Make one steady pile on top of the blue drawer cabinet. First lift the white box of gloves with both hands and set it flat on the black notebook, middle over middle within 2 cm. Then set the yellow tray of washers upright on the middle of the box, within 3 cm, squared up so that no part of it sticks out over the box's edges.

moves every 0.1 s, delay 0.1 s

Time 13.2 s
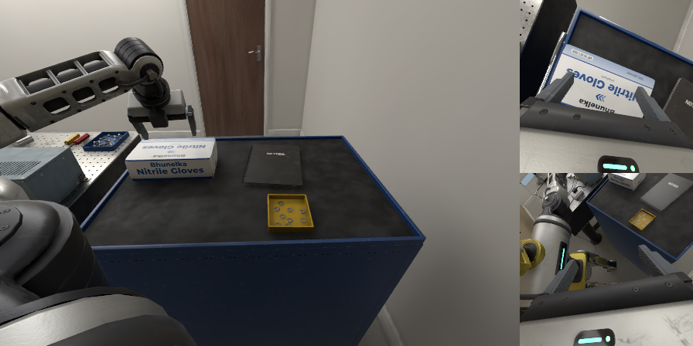C534 R551512270432566534555514582110e614528209 L442563387490587549598500520110e398532310

L500501500
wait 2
L500502500
L499504501
L499510501
L499515501500500499500
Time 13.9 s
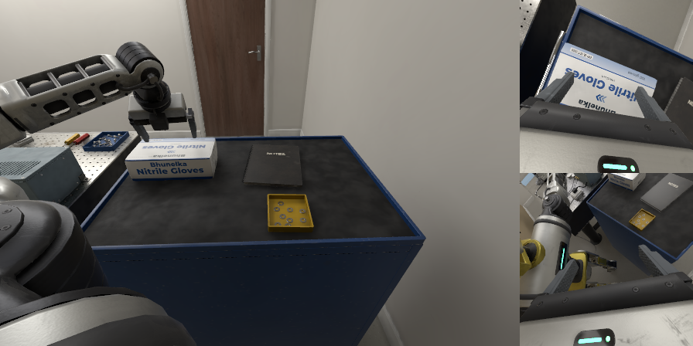C534 R551512270432566534555514582110e614528209 L441565387490587549598500520110e398532309

L500516500
L500514499500501500500
L501510498
L502510496499503499500
L505510488496508499500
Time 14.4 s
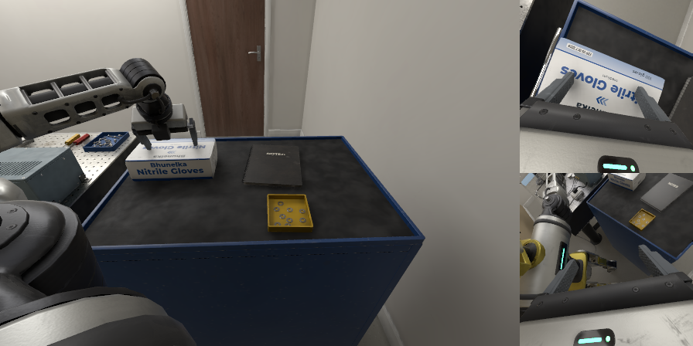C534 R551512270432565534555514582110e614528209 L441570388490586550598500519110e397531308

L509510479494512500500
L511510472493516500500
L512510468493518500500
L513510467492519501500
L513510467492518501500e494502487
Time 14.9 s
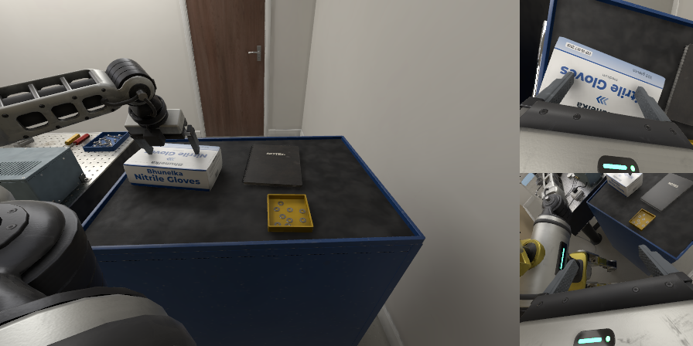C534 R551512270432565534555514582110e614528209 L445571377502588547600500497110e393531301

L513510468492517502500e496504491
L516510469492516502500
L520510473492512502500
L525510477492508502500
L528510480493505502500
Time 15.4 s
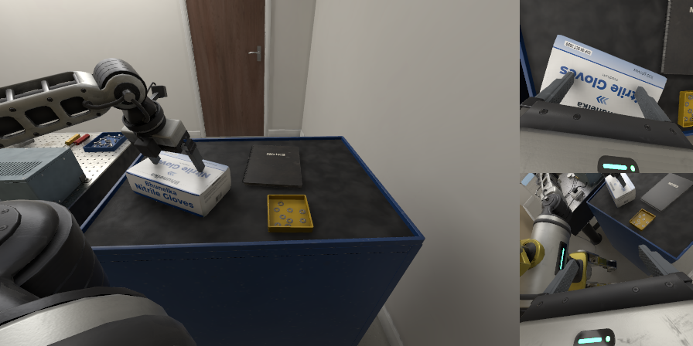C534 R551513270432566534555514582110e614529209 L454571362512592537595500470110e392532297

L529510480493504502500
L527510483493503502500
L522509486494503502500
L514504491
L507498495
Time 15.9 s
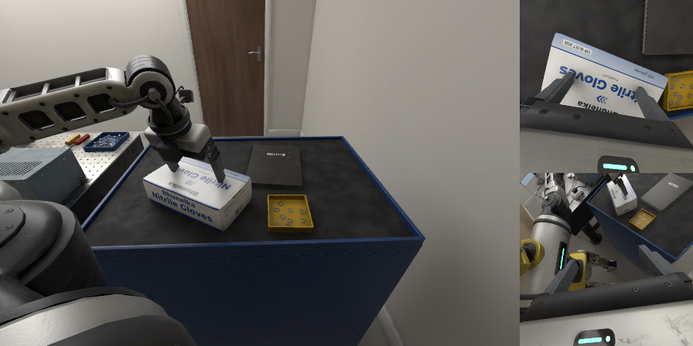C534 R551513270432566534555514582110e614529209 L466571353510595528594500465110e397531307

L503489498
L501481499
L500485500
L500492500
hold
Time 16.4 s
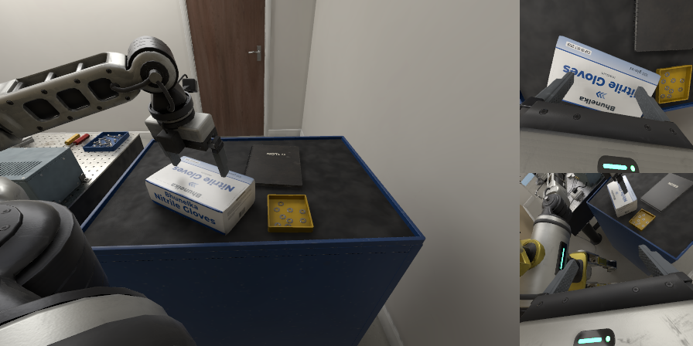C534 R551513270432566534555514582110e614528209 L468566352510596526593500464110e399532310

hold
hold
R498502502500501500500 L499500501
R494505506500502501487 L498500501500500500492
R486512516499506503500 L495500502500501499500
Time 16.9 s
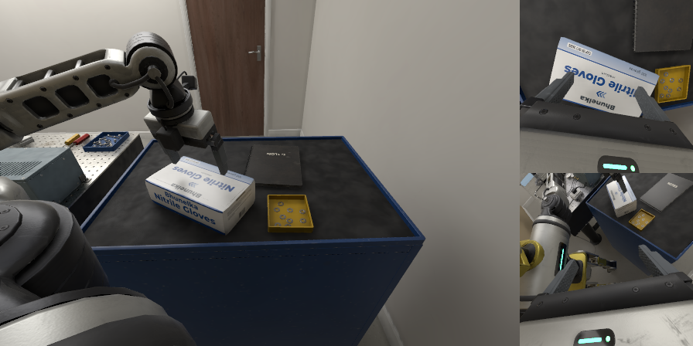C534 R550513270433565534556514582110e614529209 L468565352510596526593500464110e399532310

R479519525499509505475 L491499504500501498484e494503491
R473523530499511506500 L485498506500502497500e492503486
R471525533498512506486 L481497508501503496481e489504481
R471526534498513506500 L477497510501503496500e489502479
R471526534499513506487 L475497511501504496482
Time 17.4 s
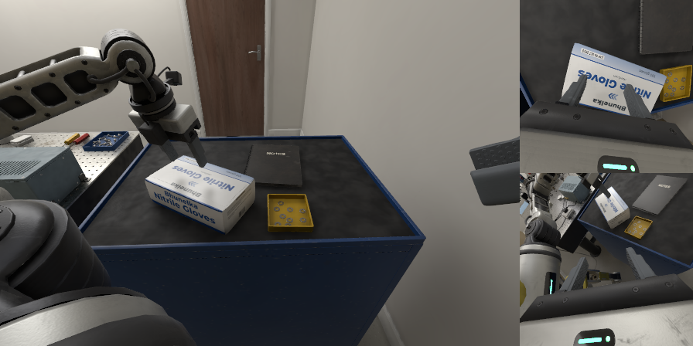C534 R537524286434560545568523570069e612532215 L461563355516595526592495460068e395532304

R471526534499513506500 L475497511501504496500
R471526534498513507486 L474497510501503495481
R471526534498513507500 L474497511501503495500
R471526534499513506487 L475497511501504496482
R471526535499513506500 L476497510501504496500
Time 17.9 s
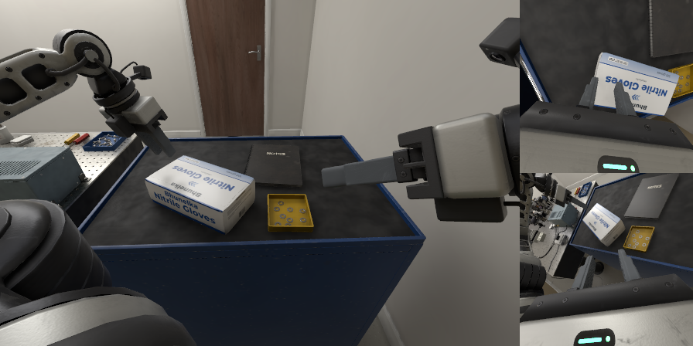C534 R521539304440554558579534551031e607535228 L446561361526593526588488454017e390533293

R472526535499513506486 L477498510501504496494
R472527534499513506500 L481503509501504496500
R472527534498514507491 L487508507501503496495
R473527534498514507500 L494511505501503496500
R475527532499513506495 L498514503501503497500e500509497
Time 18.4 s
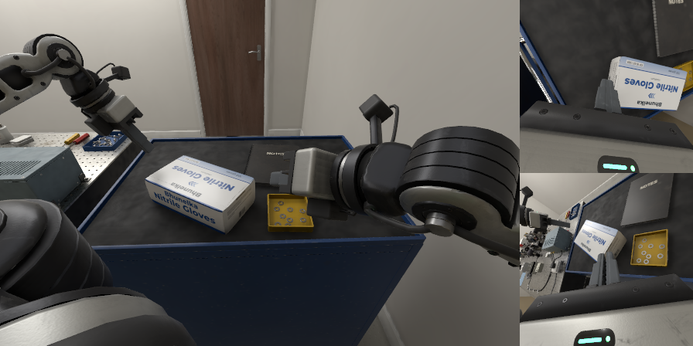C534 R505553323449550570584545529003e594542245 L436563366536590525583482447000e389535289

R481528527499512505500 L501513502501502498500
R488527520499510504500 L502510501500501498500
R494520512499507503500 L502505501
R498511506 L500502500
L500501500
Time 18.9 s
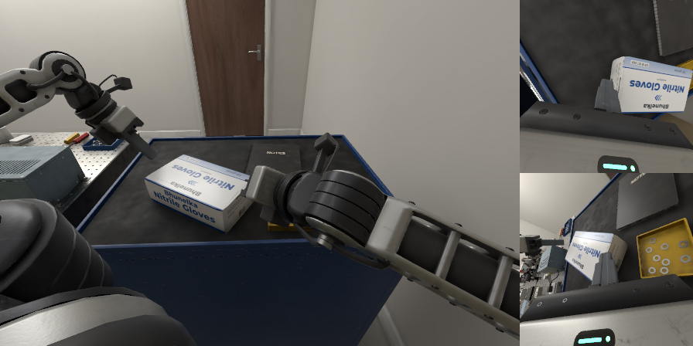C534 R497566334457548577584552514000e580554253 L437568367540588525581479445000e389537288

hold
hold
R500502500 L501502500
R499506501 L502505499
R497514502500501500500 L503513498
R495520502 L505520497
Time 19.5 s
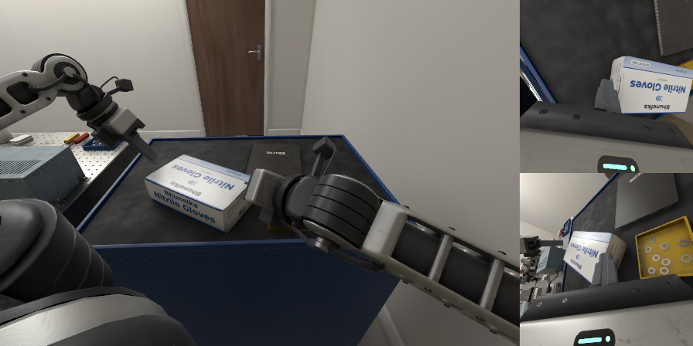C534 R497567335458548577584552514000e579555253 L437569367540588525581479445000e389537288

R494520504e493510499 L508520496
R492516505e492507500 L509516495501501500500e499504496
R491509505e491504503 L509510494
R490505504e491502504 L509504494
R494501503e494500503 L507501496
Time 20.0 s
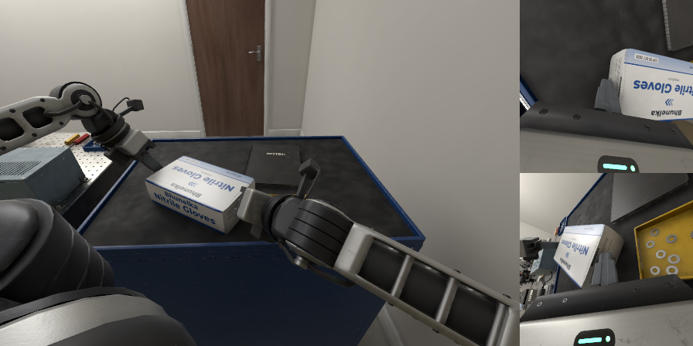C534 R493577337458548577584552513000e575561254 L441578364540588525580480444000e388539286

R495501502500500501500e496500502 L506500497
R495500502 L505499498
R496498502 L505497498
R496491501 L505490498
R495484500 L505483498
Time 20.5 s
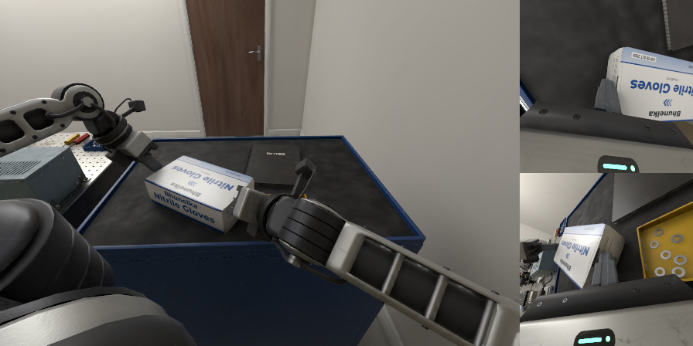C535 R492577338459548578584553512000e573561254 L442578364538589526581481445000e388538285

R495480500 L504481498
R495481500 L504482498
R495485500 L505487499
R495492500 L505493498
hold
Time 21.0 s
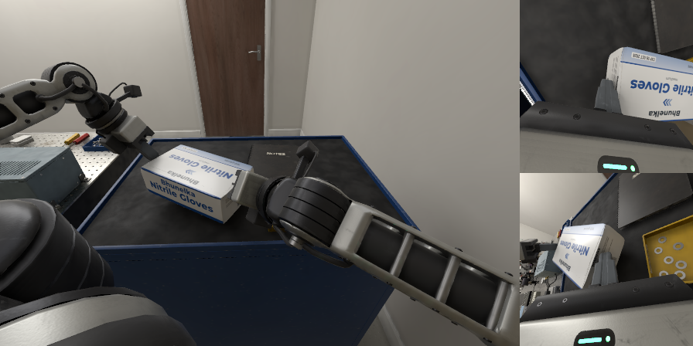C535 R492569338459548578584552512000e574557256 L442570364538589526581481445000e388537287

hold
R497496501 L506498500
R500495504501499501500 L510496503
R508492511501500501500 L518493511499503498500
R516490517502501502500 L527492519499504498500
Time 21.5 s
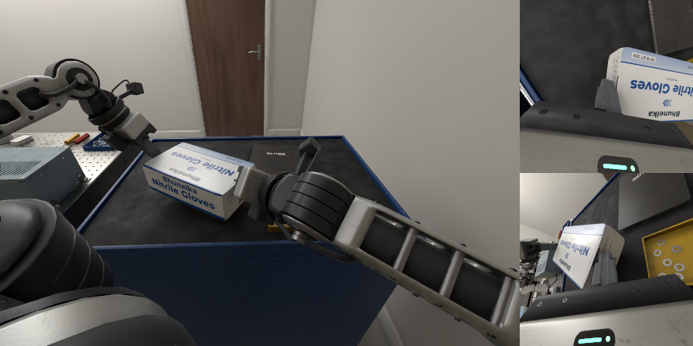C534 R494568339460548578584552512000e574556256 L444569365538589526581481444000e389537288

R522492522502501503500e508493498 L534493526499505499500
R525495525502501503500e507492499 L538495530499506499500
R527496527502501502500 L541497532500506499500
R527497528502501502500 L541498532500505499500
R527497528502501503500 L541498532500505498500
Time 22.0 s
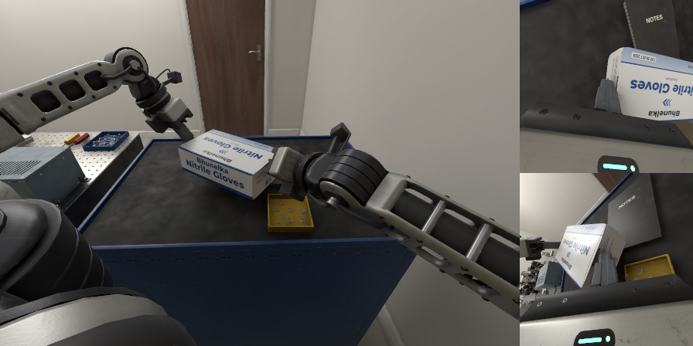C535 R509566351461545580583555509000e578552255 L461567381540589522576481438000e398534309

R527497527503502503500 L541499532500506498500
R527498527 L541499531500506498500
R526500526502501502500 L540500530500505499500
R522503524502502503500e494495504 L536504527500505499500
R518506521 L532508523500505498500e534498521
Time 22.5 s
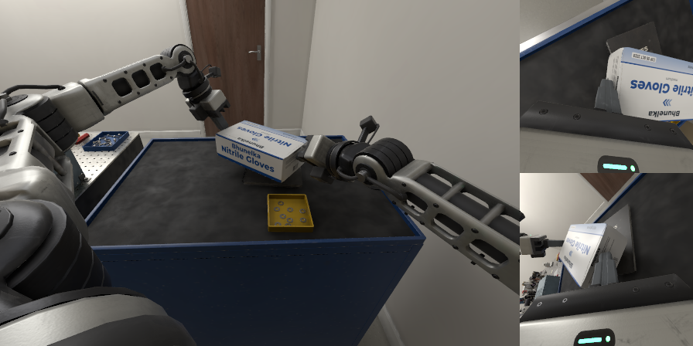C535 R526567366463542583582557507000e578550255 L480568399542589519571481432000e416533328

R512508516502501501500 L526510517500504498500e526499515
R507510511 L520510511e520500511
R502509506 L513509505500502499500
R498506503 L508507500
R496503501501499501500 L505504498
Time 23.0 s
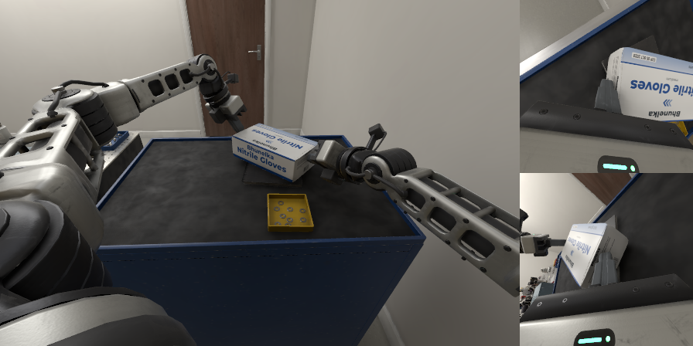C535 R533573372465541584581558506000e575551257 L489574407543589518568481429000e428533336

R495501501 L505501498499501498500
hold
hold
R497500500 L504500499
R499500498 L502500500
R504500494 L497500505
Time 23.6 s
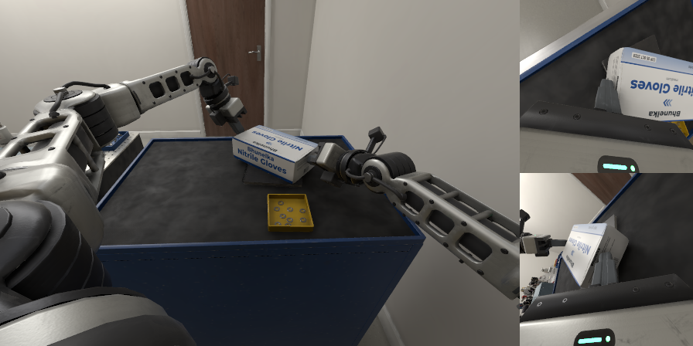C534 R533574372464540585581558507000e575552257 L489575407543588517568481429000e429533336

R510498490500500500500 L491497509
R515489487499501499500 L489487509
R516479484498501498528 L493476505
R518475475497501497500 L499470495500498501500
R520477466497502496540 L506471484500495502528
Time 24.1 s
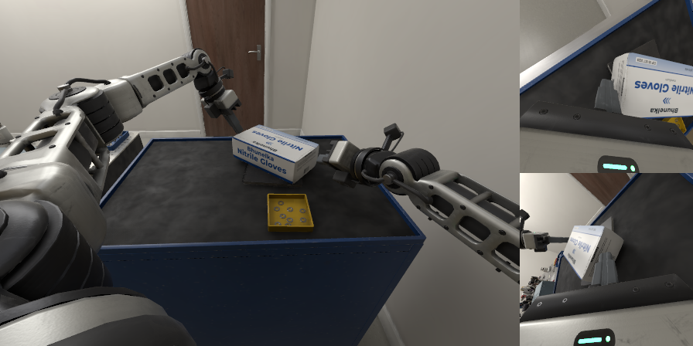C535 R538569366465541584582557505009e583550252 L485570411544588516567479429000e431532337

R523481459496502496527 L513480470500492502500
R524485454496502496533 L518491459501489503540
R525487452496502496500 L520496454501487504500
R525487452496502496529e529487463 L522498453500487503528
R525488452496502496500e526483462 L522498452499487503500
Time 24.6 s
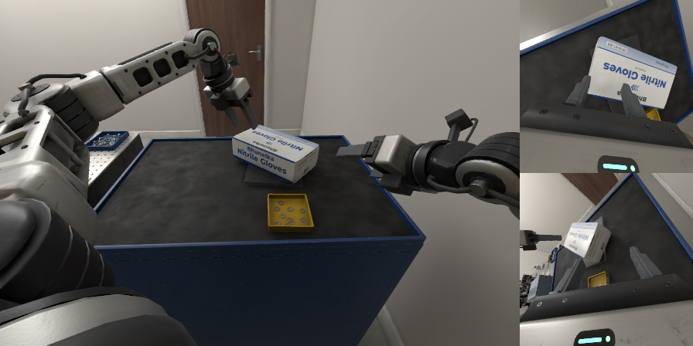C534 R551559343472549583586551498082e601544236 L492560393536590525579484441056e422531332

R525488452495502496500e523486460 L521499452499487504528
R525488452495501496500e520487458 L521499452500487504500
R525486452496501496500 L521500452500487503500
R524487452495502496500 L520505453500487503500
R524487453495502496500 L520510454500487504500
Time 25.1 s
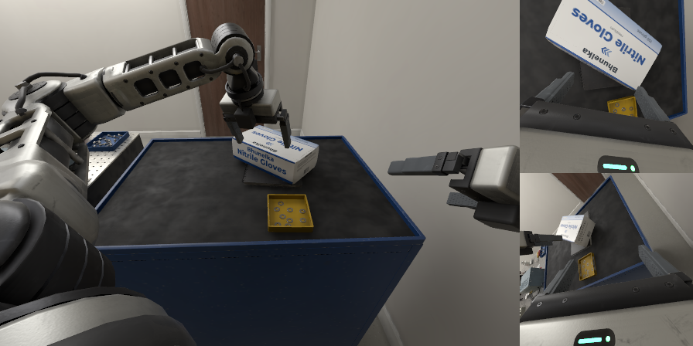C534 R564552316479557580589544492110e613537213 L504560367523592533592490463110e424530333

R522489457496501496500 L519518455499487504500e528495513
R519490463497501496500 L517523457500486503500e532494512
R512494477497501498500 L515526462500487503500e534499512
R505498490 L513527469499488503500
R501500498 L508525482499490502500
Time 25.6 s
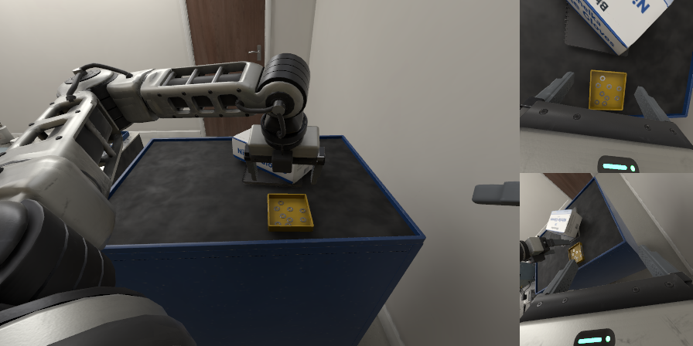C534 R575546296486563576592537486110e616532194 L514570343508592538599497487110e440527340

L503521494500493502500
L500512499
L500505500
R500500500
hold
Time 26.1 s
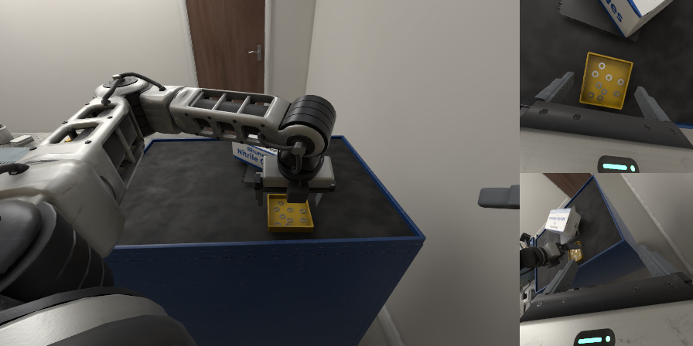C535 R575546295486564576592537486110e616532193 L516579338501593538600500497110e447530342

hold
L500501501
L500503502
L500508503500499500500
L500512504
L500513503
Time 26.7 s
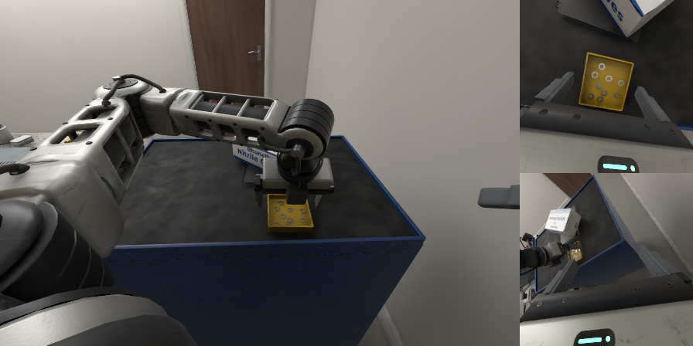C534 R575546295486564576592537486110e616532193 L516581339501593538600500498110e447531342

L499513501
L500509500
L500504500
L500501500
hold
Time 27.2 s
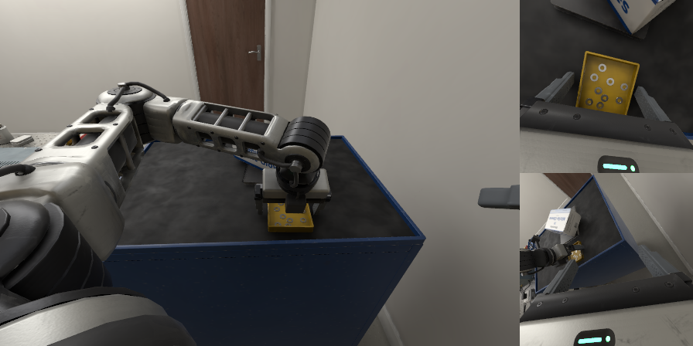C534 R575546295486564576592537486110e616532193 L516586339501593538600500498110e447533342

L500500500500500500493
hold
L500500500500500500493
hold
L500500500500500500493
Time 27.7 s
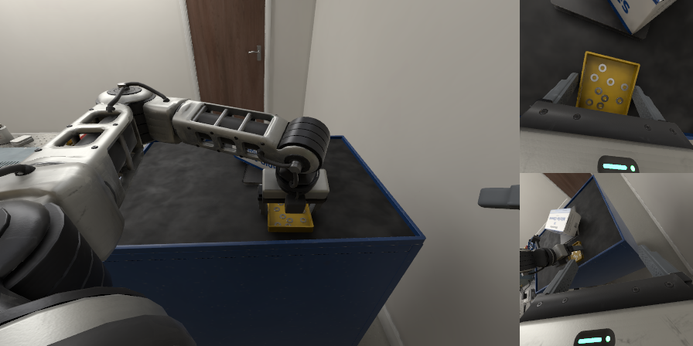C534 R575546295486564576592537486110e616532193 L515586339501593538600500498096e447533342

hold
L500500500500500500495
L500499500
L500497500
L501492500
L500487500
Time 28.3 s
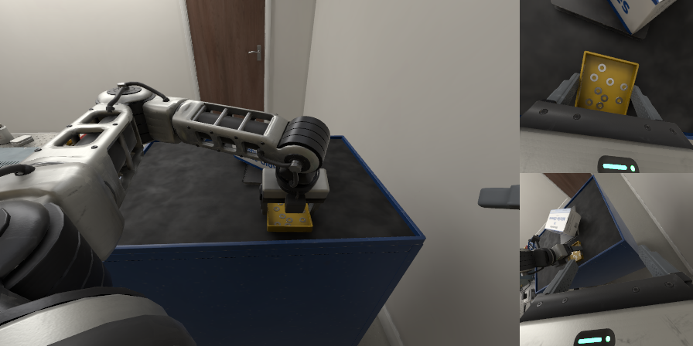C535 R575546295486564576592537486110e616532193 L515586339501593538600500498090e447533342

L500486500
L500486500
L500490500
L500496500
L500499500
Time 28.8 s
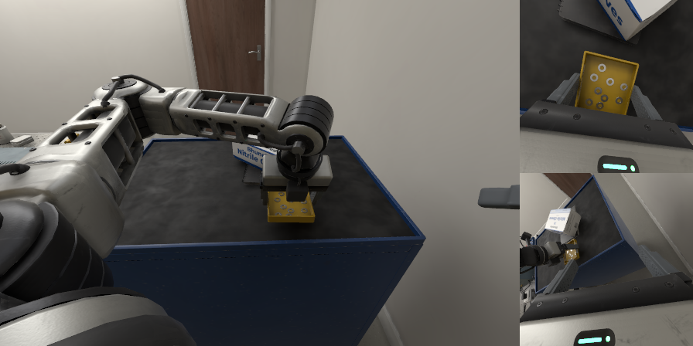C534 R575546295486564576592537486110e616532193 L515579339501593538600500498090e447531342

hold
hold
L500497502500501500500
L500492505500503500500
L499480512500507500500
L498469519500511500500e484489496
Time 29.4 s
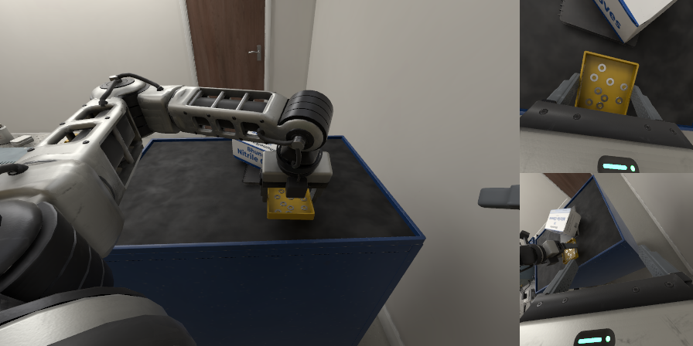C534 R575546295486564576592537486110e616532193 L515577340501593538600500496090e446530342

L497464525500513500500e483488495
L497464529500515500500e484492495
L496474536500516500500e486497495
L496486543500515500500e485499495
L495495548500515500500e488501496
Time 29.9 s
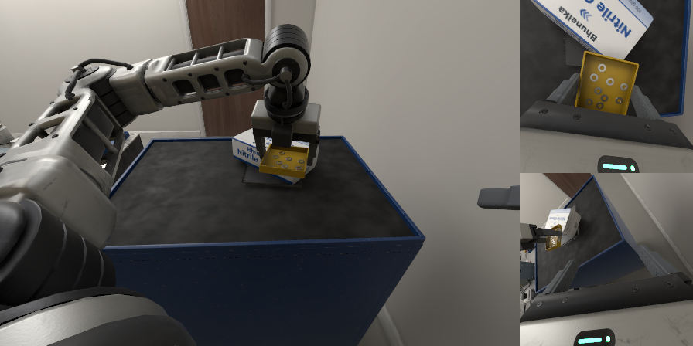C534 R575546295486564576592537486110e616532193 L514560355511593535596500471090e438526339

L495499549501516500500e493504498
L495503548501516500500
L495506545501515500500
L496511537501512500500
L498515526501509500500
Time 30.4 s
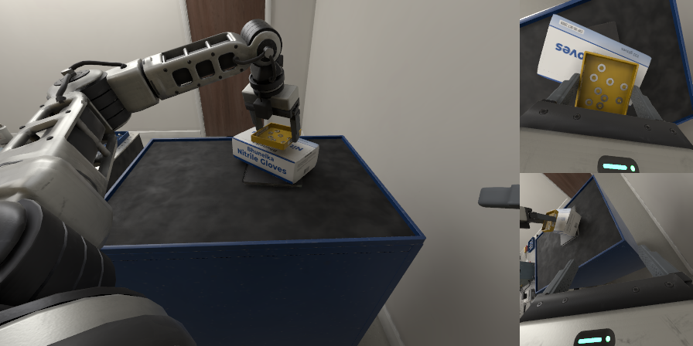C534 R575546295486564576592537486110e616532193 L511560381521593531583500444090e435527338

L499515514501506500500
L500512506
L500507502
L500504500
hold
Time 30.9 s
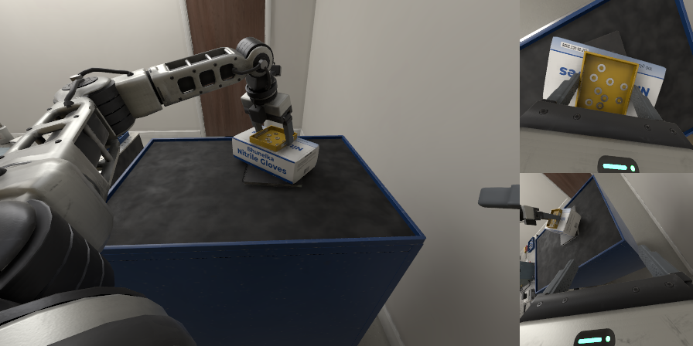C534 R575546295486564576592537486110e616532193 L511566389524593529578500437090e436529339

hold
hold
hold
L500501500499500500520
hold
hold
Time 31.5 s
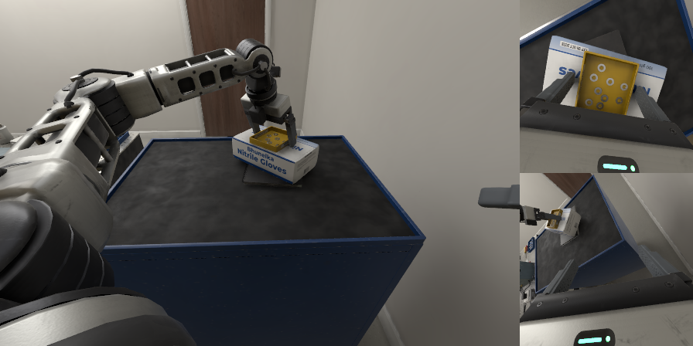C534 R575546295486564576592537486110e616532193 L511567389524593529578500437110e436530339

hold
L500498500
L500496500
L500490498
L499481496
L496474488
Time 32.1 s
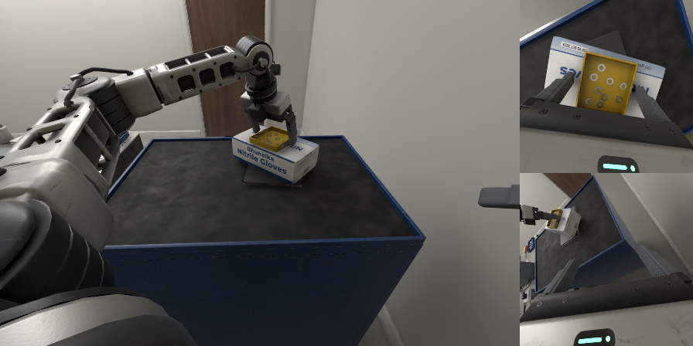C535 R575546295486564576592537486110e616532193 L511565389524593529578500437110e436529339

L491471477
L487472470
L486475467
L489481473
L494489484
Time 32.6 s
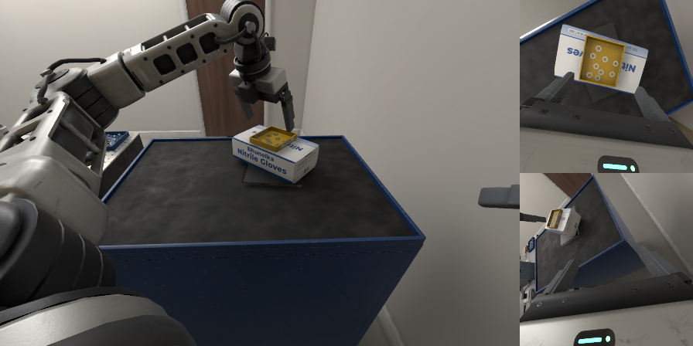C534 R575546295486564576592537486110e616532193 L506550376524593529578500437110e430526336

L497495493
hold
hold
hold
hold
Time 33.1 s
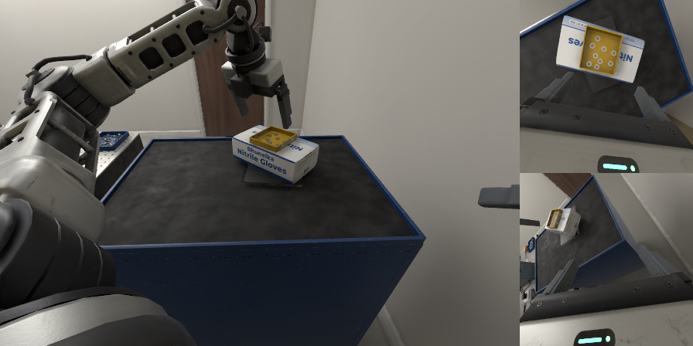C534 R575546295486564576592537486110e616532193 L504547372524593529578500437110e428526335

hold
hold
hold
hold
hold
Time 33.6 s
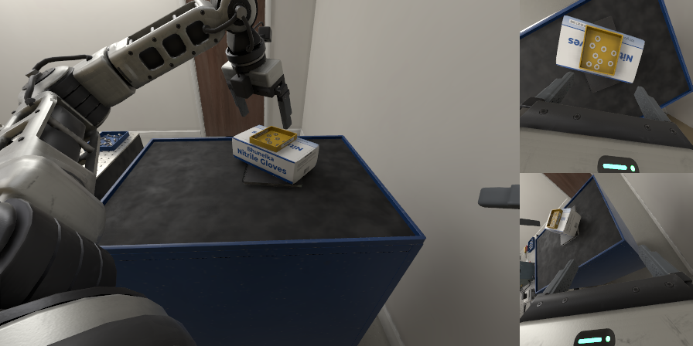C534 R575546295486564576592537486110e616532193 L504547372524593529578500437110e428526335

done
